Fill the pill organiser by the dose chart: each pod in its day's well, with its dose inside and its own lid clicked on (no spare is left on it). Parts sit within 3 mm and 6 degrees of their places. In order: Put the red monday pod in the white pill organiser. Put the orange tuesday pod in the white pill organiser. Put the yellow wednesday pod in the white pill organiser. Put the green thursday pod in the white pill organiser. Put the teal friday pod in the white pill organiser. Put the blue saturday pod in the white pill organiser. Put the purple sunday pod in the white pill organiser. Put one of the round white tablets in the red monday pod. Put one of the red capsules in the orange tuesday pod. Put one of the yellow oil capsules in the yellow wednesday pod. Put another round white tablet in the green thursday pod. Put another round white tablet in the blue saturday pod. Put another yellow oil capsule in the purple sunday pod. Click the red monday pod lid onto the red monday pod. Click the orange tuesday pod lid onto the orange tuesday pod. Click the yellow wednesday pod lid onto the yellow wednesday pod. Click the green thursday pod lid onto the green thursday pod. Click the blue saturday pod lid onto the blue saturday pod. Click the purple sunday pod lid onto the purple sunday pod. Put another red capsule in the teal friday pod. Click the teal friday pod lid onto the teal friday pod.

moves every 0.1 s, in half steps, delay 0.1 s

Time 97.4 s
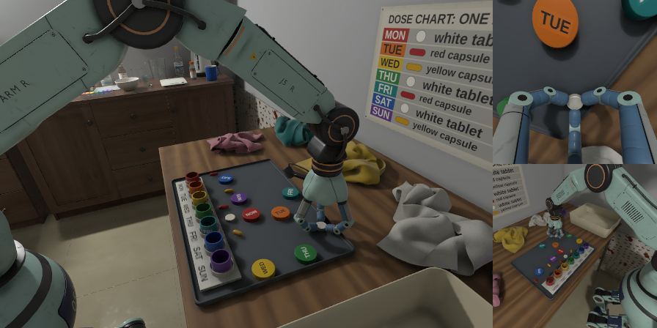C529 R535608367500600500594500534020t500482633i516509633m484509633e465496352

Rt500502498i495497496m505497496
Ri496498498
Rt500503499m504498498
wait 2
R500490500i496497498
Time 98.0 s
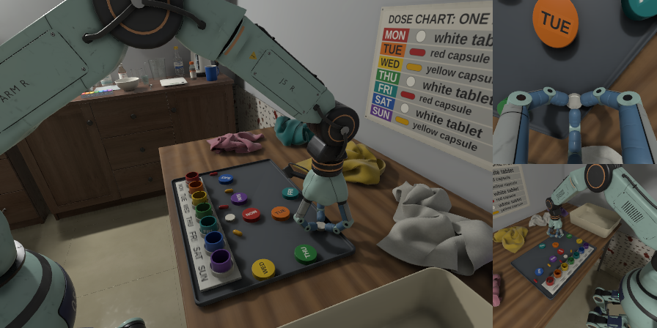C529 R535608367500600500594500534019t500481632i515509632m486508632e465496352

R496476501
R474464493
R447460485
R422464480
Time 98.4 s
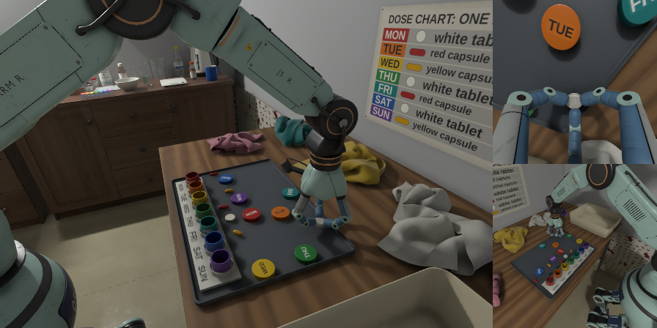C529 R533603366500600500594500534019t500481632i515508632m486508632e462491351

R407476476
R401484475
R401488475
R400490473
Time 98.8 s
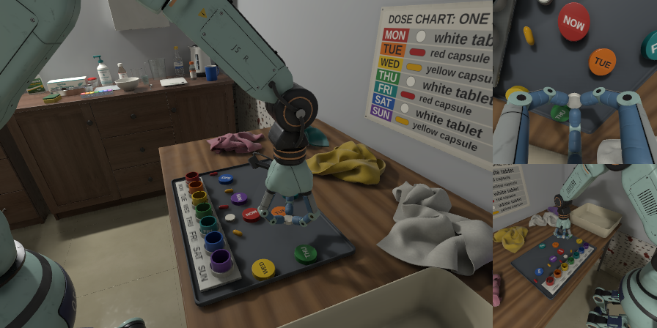C529 R513597362501600500594499534019t500481632i515508632m486508632e450476349

R400492473
R398494474
R401496475
R416498479m503497498
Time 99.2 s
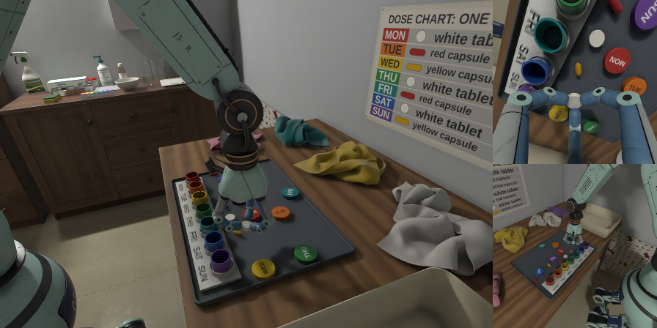C529 R491596356501600500594499534019t500481632i515508632m486508632e437465346

R437500485
R464508490
R488514496
R500510500
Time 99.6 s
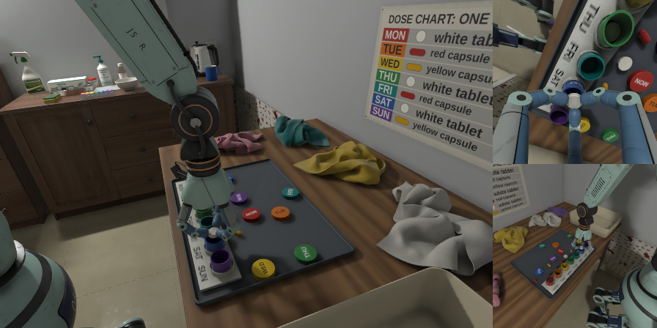C529 R477596353500600500594500534019t500481632i515508632m486508632e430460344

hold
hold
R502502499
R504502499
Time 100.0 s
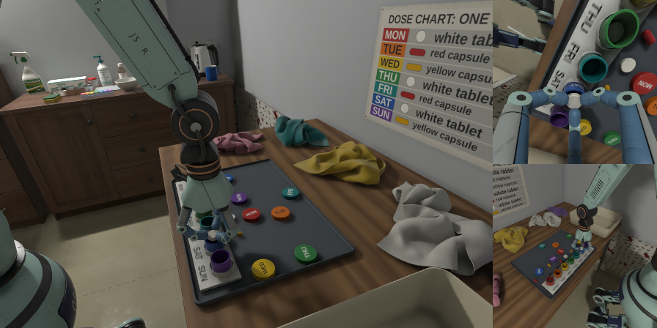C529 R477597353500600500594500534019t500481632i515508632m486508632e431461345

hold
hold
hold
Rt500502499i499498499m501498499
R500502500t500501500i499500500m501500500
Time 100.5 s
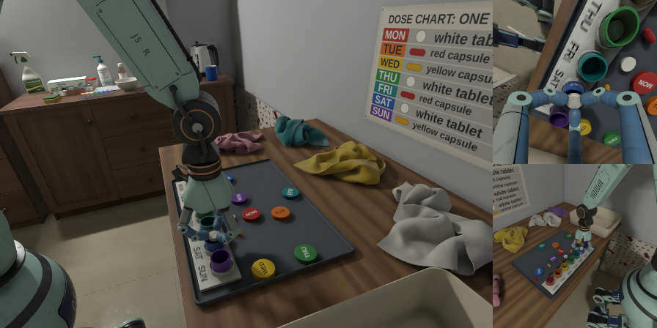C529 R477597353500600500594500534019t500481632i515508632m486508632e432461345

Rt500498500i502501500m498501500
R499500503500498500500t500495500i504502500m496502500
R501492512500484500500t500494500i506503500m494504500
R502488525500470500500i505503500m495503500
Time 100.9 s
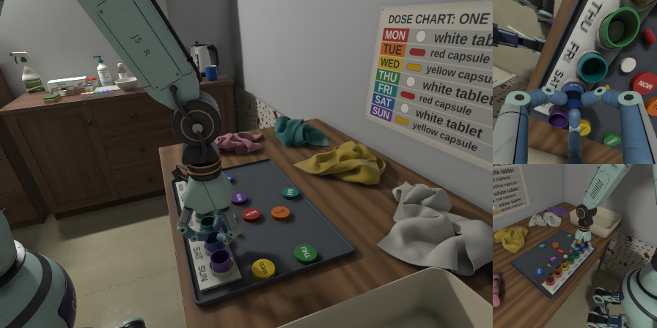C529 R477597353500600500593500536025t500478632i517509632m483509632e432461345

R504492548500464500500
R505496569500462500500
R507498582500462500500
R509500588500462500500
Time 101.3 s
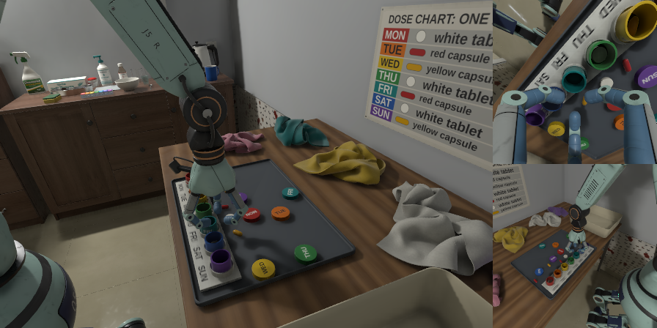C529 R479596365500600499580500560033t500475632i521512632m479512632e431461348

R508500591500462500500
R507502589501462502500
R509502588503462501500
R508504591503462501500
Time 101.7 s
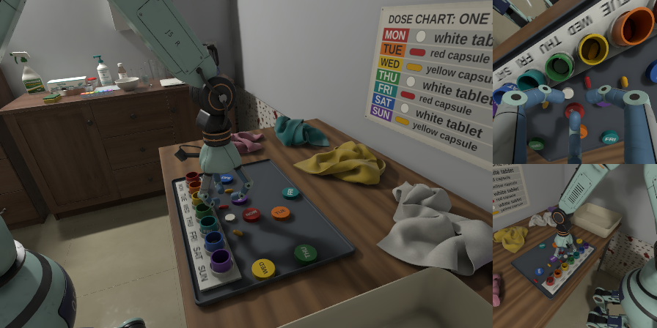C529 R481596385500600499560501580033t500475632i521512632m479512632e433465356

R507506589502462499500
R507510585502464499500
R505520562502472499500
R504528538502480499500
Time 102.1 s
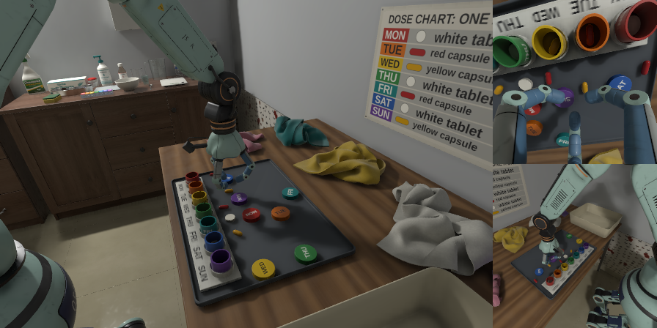C529 R483598404500600499535501594033t500475632i521512632m479512632e436471365

R502528518501488502500
R501520504
R499510498502500499500
R499504498
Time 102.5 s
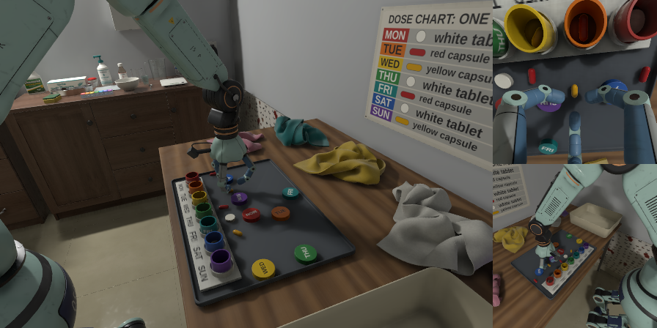C529 R483603407500600499528501596033t500475632i521512632m479512632e439476369

hold
hold
R500510500t500502500i499500500m501500500
R499518498t500504499i496498498m504498498
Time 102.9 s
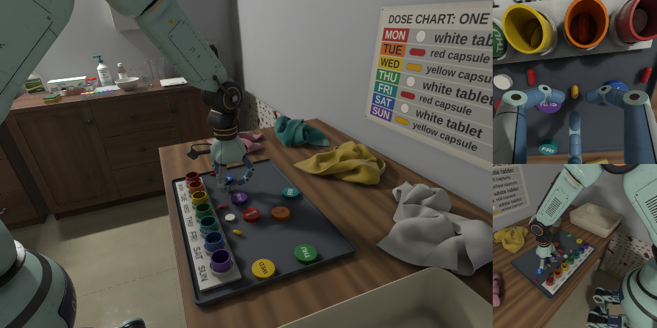C529 R483603407500600500528500596033t500475632i521512632m479512632e439476369

R500520500t500501500i499500500m501500500
R500516500t500502499i497498499m503498499
R500512500t500499500i500500501m500500501
R500508500t500502499i497499499m503498499
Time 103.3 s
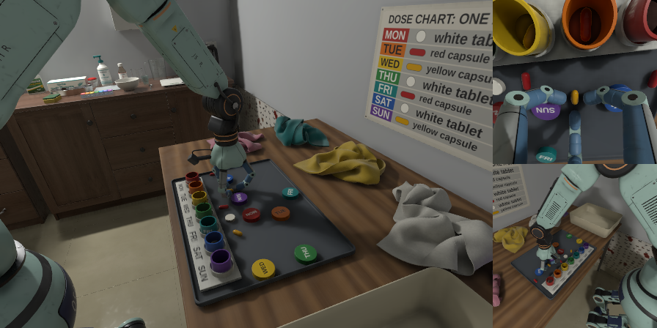C529 R483607407500600500528500596027t500478632i519511631m482511632e440478371

R500504500t500502501i499500501m500500501
Rt500501500i498499499m502499499
Rt500499501i501500501m499500501
Rt500500501i500500501
Rt500504500i497498501m503498501
Rt500505500
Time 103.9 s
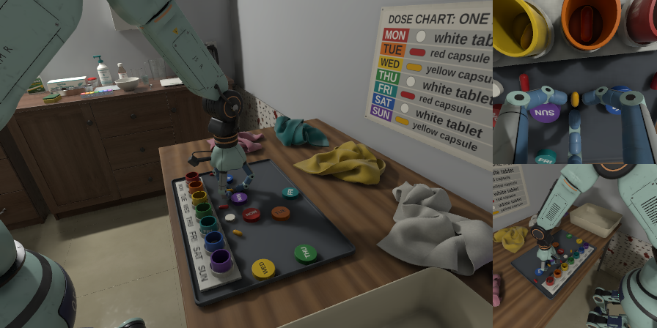C529 R483608407500600500528500596025t500479633i518510632m482510632e441478371

Rt500505500i496498500m504498500
Rt500504500i496498500m505498500
Rt500504500i496498500m504498500
Rt500504500i496497500m504498500
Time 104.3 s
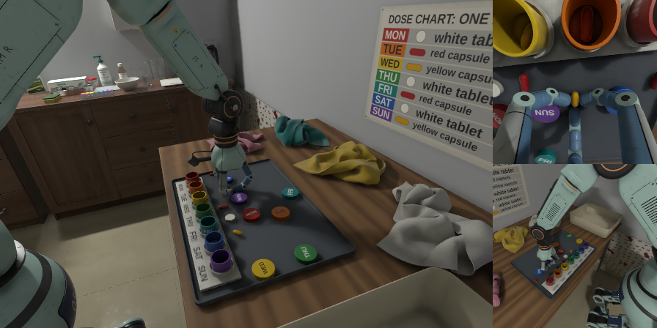C529 R483608407500600500528500596012t500486633i513508633m488507633e441478371

Rt500499500i500499500m504497500
Rt500500499i499499500m501500500
Rt500502498i496498497m503498497
Rt500504498i495497497
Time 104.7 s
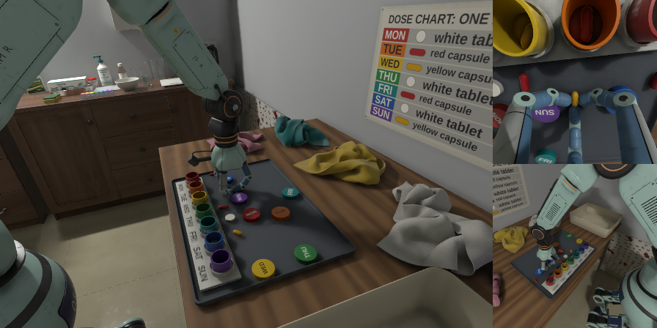C529 R483608407500600500528500596011t500486632i512507633m490506633e441478371

Rt500503499i496498497
Rm501499499
Ri498498498
hold
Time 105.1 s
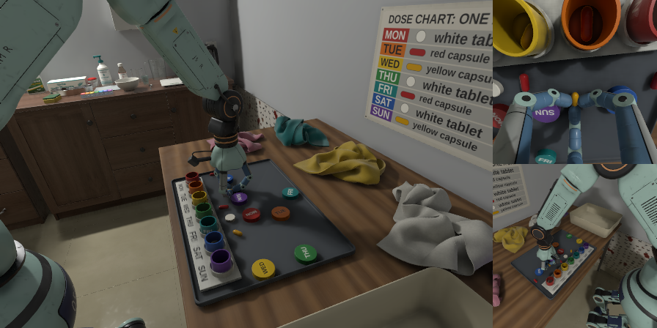C529 R483608407500600500528500596008t500487632i511507632m491505631e441478371

hold
R500488500
R499476496
R500464476
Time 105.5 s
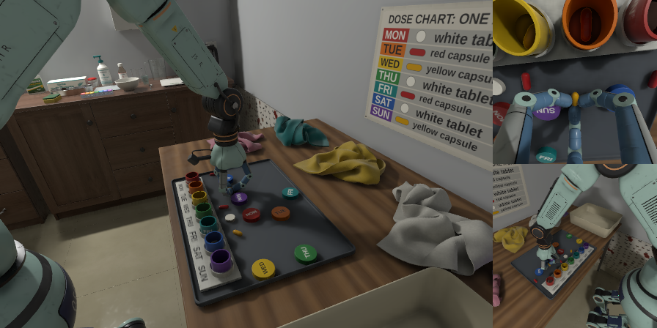C529 R483606407500600500528500596009t500487632i511507632m491505631e440478371

R502458453i498496498
R501466430
R501474412
R501482405t500503498i497496498
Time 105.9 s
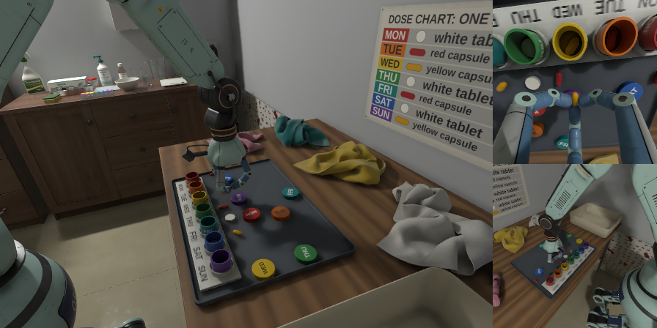C529 R483599395500600500528500596009t500487632i511507632m491505631e437471363

R502488402m502499500
R502492402i496496497
R502494402
R502496402
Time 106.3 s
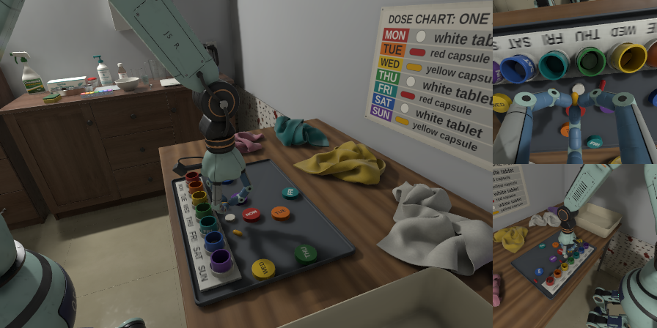C529 R483596373500600501528499596008t500487632i511506633m491505632e434465353

R501498401
R500498403
R501500405
R502500417
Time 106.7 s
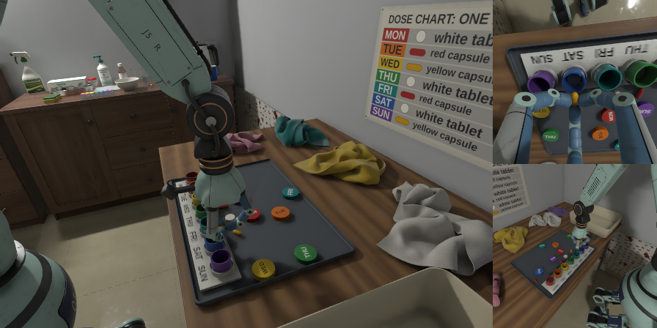C529 R483595352500600501528499596008t500487632i511506633m491505632e433462345

R501502437
R499508467
R501514490
R502510499
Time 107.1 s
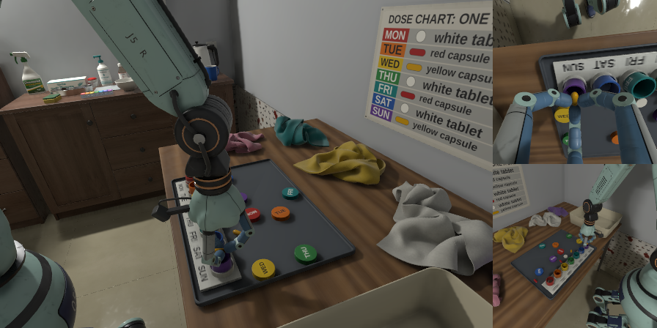C529 R482597340500600500528500596008t500487632i511506633m491505632e434461340

R500504500
hold
hold
Ri497496497m501500499
R500502500t500501499i499499499m501500500
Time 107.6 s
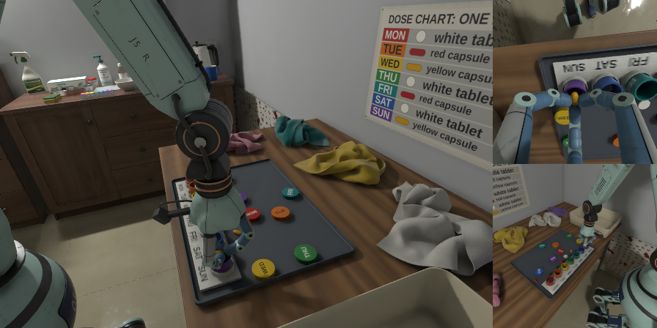C529 R483598340500600500528500596008t500487632i511506633m491505632e435462340

Rt500499500i501501500m499501500
R501500502t500497500i503502500m497502500
R503490512t500495500i505502500m495503500
R509482528t500483500i514508500m484509501
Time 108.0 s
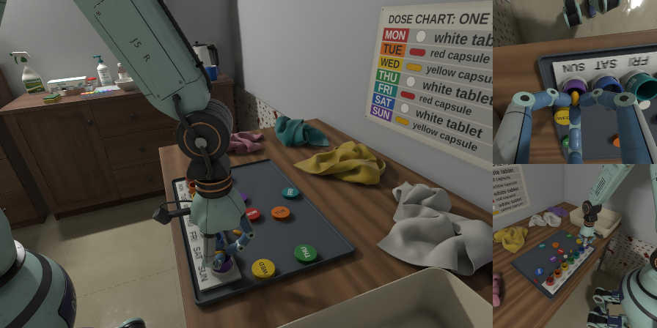C529 R483598341500600500528500596012t500484632i513508633m490506632e435462340

R517486554500498500500i514508500m484509501
R526492579500494500500
R532498594500492500500
R533502599500492500500
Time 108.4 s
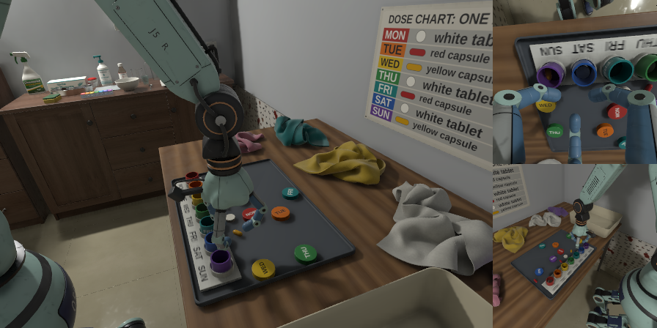C529 R487595354500600499525501597045t500469633i527515633m474515633e435463344

R532506601502492499500
R532510597503492501500
R523520574501494502500
R516530549502496499500
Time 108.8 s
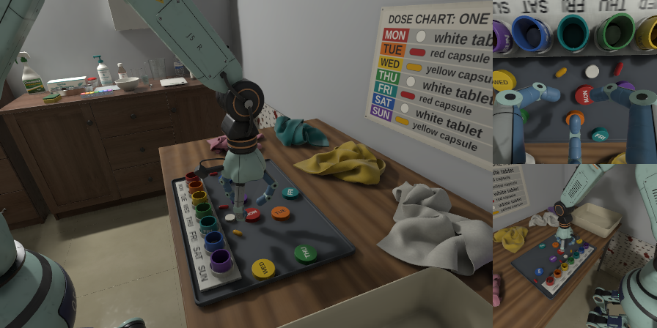C529 R494597375499600499520501598047t500468633i528516633m473516633e440468353

R508530523
R502522506502498499500
R500510500
R499504498
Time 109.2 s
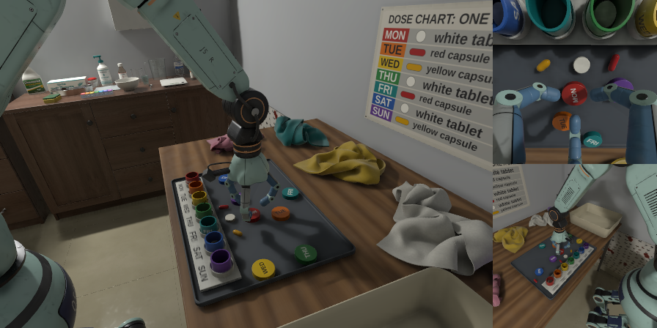C529 R496602380500600500518500598047t500468633i528516633m473516633e444473357

hold
hold
R500508500
R500514500
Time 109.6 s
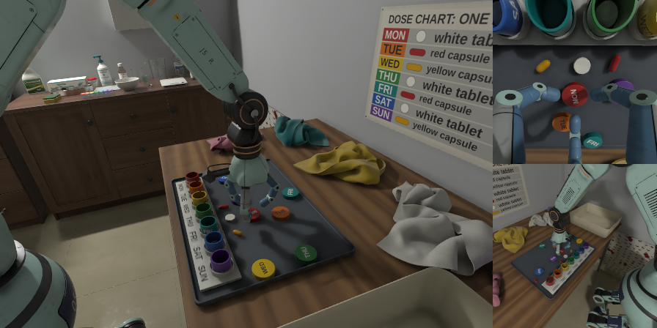C529 R496602380500600500518500598047t500468633i528516633m473516633e444473357

R500516500
R500514500
R500510500
R500506500
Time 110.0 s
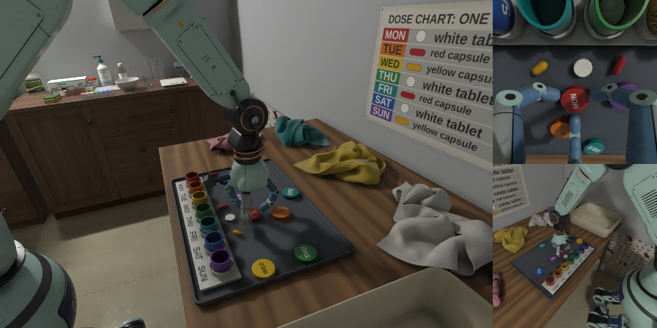C529 R496606380500600500518500598047t500468633i528516633m473516633e446475358

hold
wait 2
Rt500504500i496498500m505497500
hold
Ri496497500m505497500
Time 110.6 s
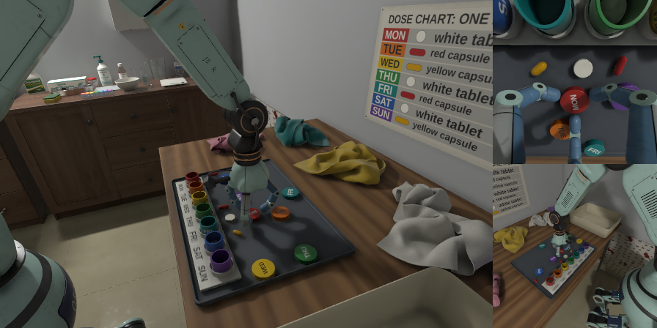C529 R496606380500600500518500598046t500469633i527516633m474515633e446475358

Rt500506500i496497500m505497500
Rt500506500i496497500m505497500
Rt500501499i499500499m501499499
R500502500t500503498i496498497m504497497
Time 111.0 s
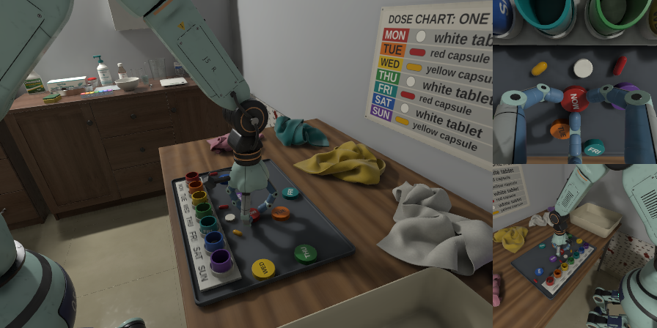C529 R496606379500600500518500598037t500473634i524514633m478513634e446475358

Rt500504497i494496496m506496495
R500494500
R498482501
R488470511m506496497
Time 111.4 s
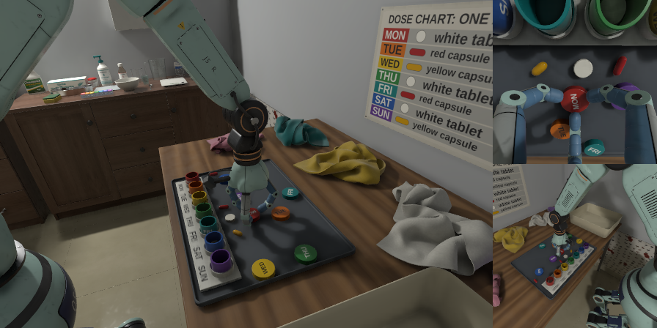C529 R496606379500600500518500598037t500473633i524513633m478513633e446475358

R469464528500502500500
R448466545
R436472555500502500500
R430478561501504502500
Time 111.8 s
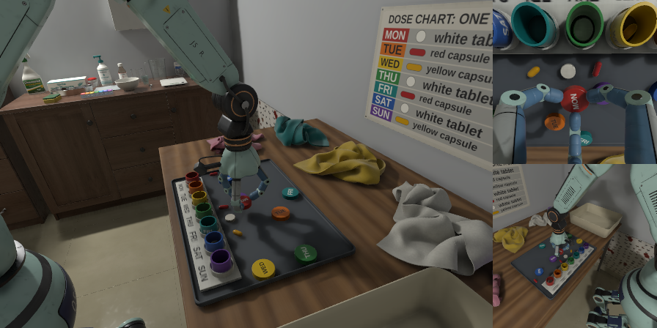C529 R488598387500600500519500598037t500472633i524513633m478513633e437469359

R430484561
R432488563
R429488562500502500500
R429490562
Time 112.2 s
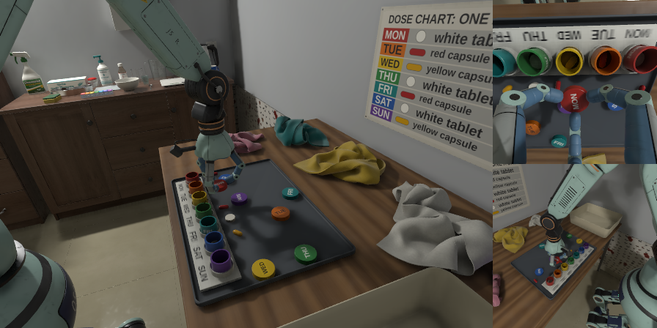C529 R474595399500600500521500598037t500472633i524513633m478513633e431466362

R429492562501502502500
R435492558
R448494547501502502500
R465502531
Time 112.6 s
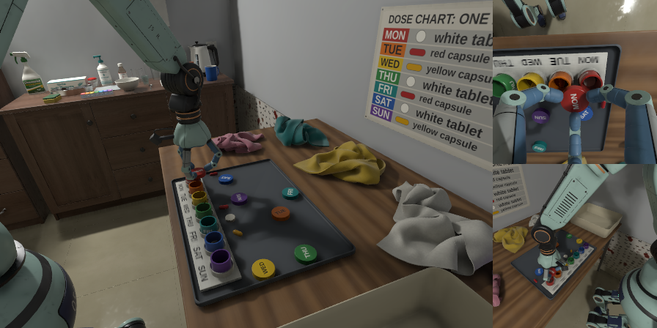C529 R458593414501600500522500597037t500472633i524513633m478513633e423465368

R485510513
R498512504
hold
R502502499
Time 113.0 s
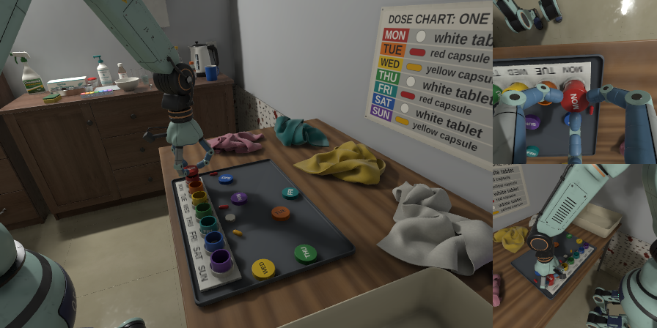C529 R455594417500600500523500597037t500472633i524513633m478513633e423466369

hold
hold
R502506499t500507496i491495495m509495495
R503512501t500509495i488494493m511493493
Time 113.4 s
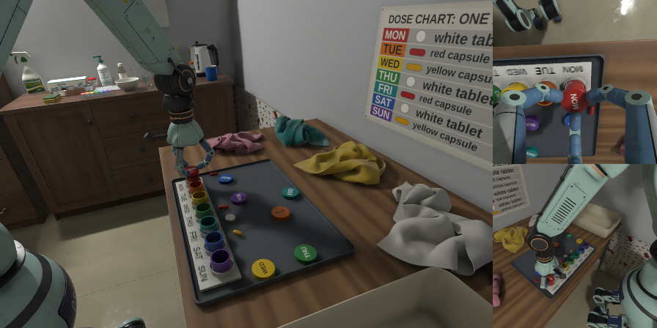C529 R455594417500600500523500597037t500472633i524513633m478513633e424466369

R503514501
R500512500
R500514500
R500514500
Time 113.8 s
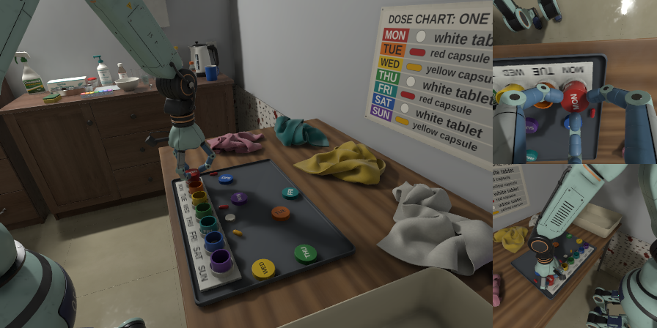C529 R455597417500600500523500597037t500473633i523514633m478513633e425467371

R500516500
R500518500
R500516500
hold
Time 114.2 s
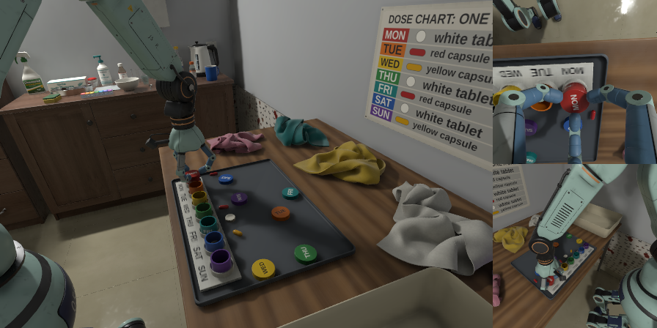C529 R455598417500600500523500597037t500472632i524514631m478512632e425468371

R500506500
R500500500
R500500500
hold
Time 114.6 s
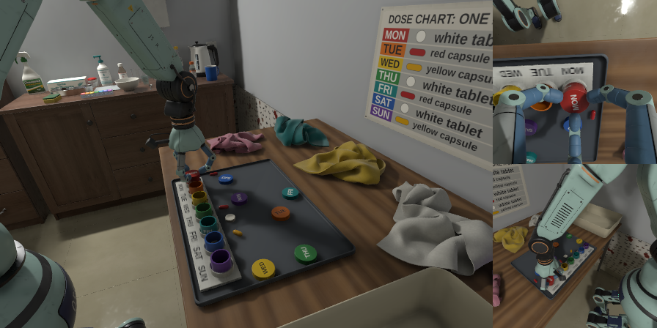C529 R455598417500600500523500597037t500472632i523514632m478512632e425468371

hold
R500500500t500505498i494496497m506496497
Rt500500499i500499500m501500500
R500498500t500498500i502501500m498501500
R500496500t500496500i504502501m496502500
R500488500i503502500
R505480497500502500500m496502500
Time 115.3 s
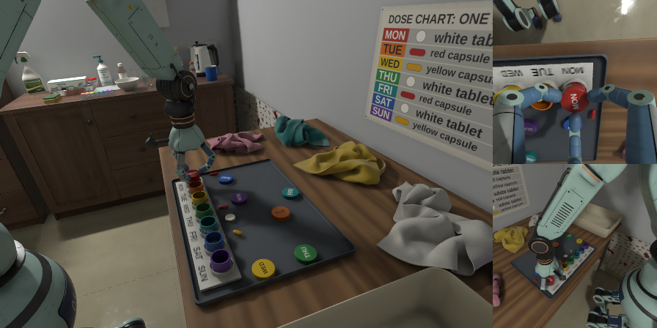C529 R455597417500600500523500597044t500469632i526515632m475514632e425467370

R525480483500506500500i501501500
R549486469500508500500
R570492458500510500500m499501500
R585496450500510500500
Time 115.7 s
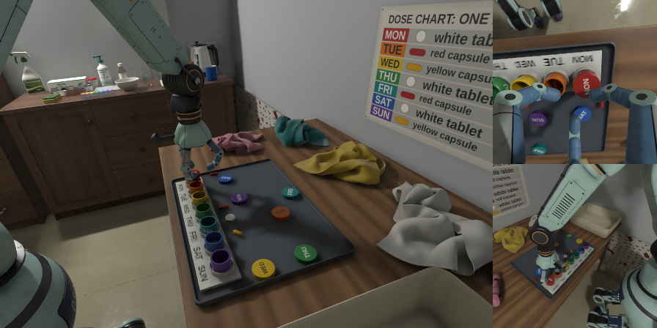C529 R463594412500600500527500596047t500468632i527516632m473515632e425466367

R587500446498510501500
R588500445499510498500
R590502444499510498500
R587504444499512498500
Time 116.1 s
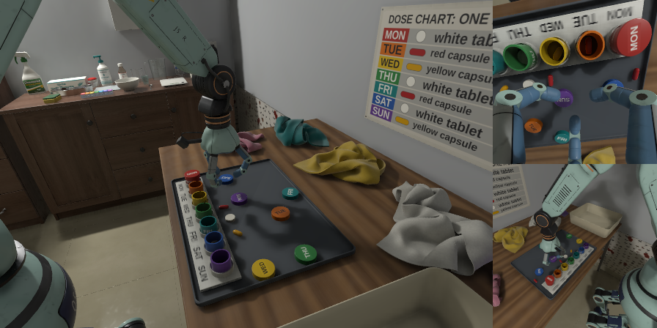C529 R482593400499600500535500594047t500468632i527516632m472516632e433468363

R588504445499512498500
R587506446499510498500
R588512445499510498500
R584516449499510498500
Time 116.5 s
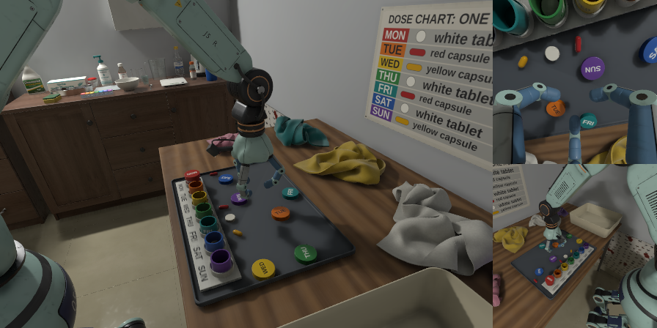C529 R501595387499600500543500590047t500468632i527516632m472516632e442473359

R565524461499508498500
R543532474500506500500
R522530485
R507522496
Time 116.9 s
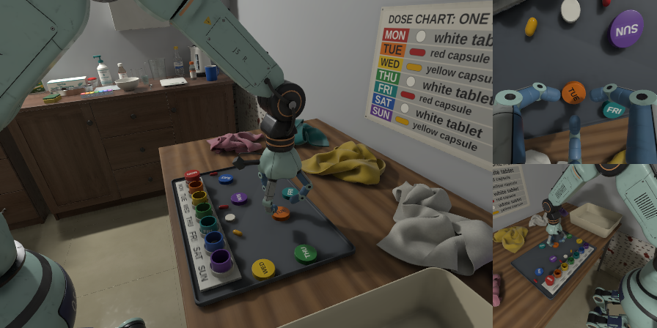C529 R514601379499600500547501588047t500468632i527516632m472516632e453481357

R500510500
R498504501
hold
hold
R500508500
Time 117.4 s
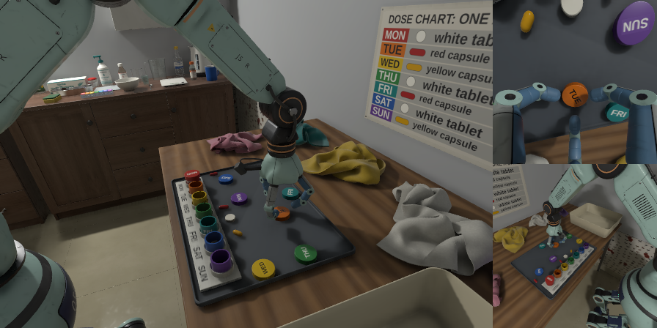C529 R514602379499600500547500588047t500468632i527516632m472516632e453482357

R498514501
R498516501
R500514500
R500510500
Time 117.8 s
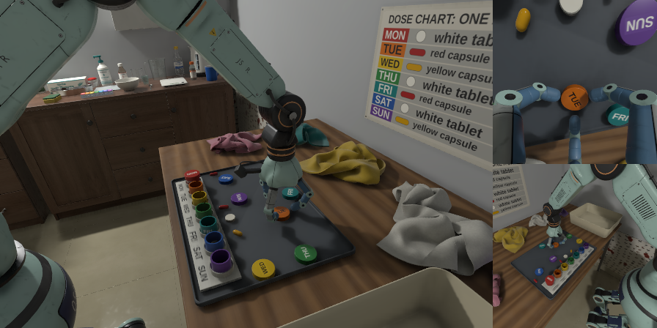C529 R514605379499600500548500588047t500468632i527516632m472516632e454483358

R500506500
hold
hold
hold
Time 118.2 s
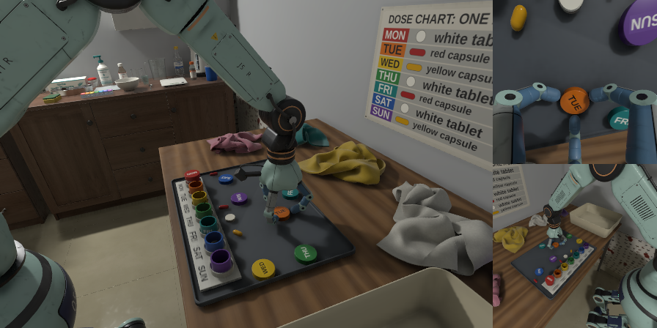C529 R514607379499600500547500588047t500468632i527516632m472516632e454484358

Rt500504500i496498500m504498500
hold
Ri496498500m504498500
Rt500506500i496498500m504498500
Ri496498500m504498500
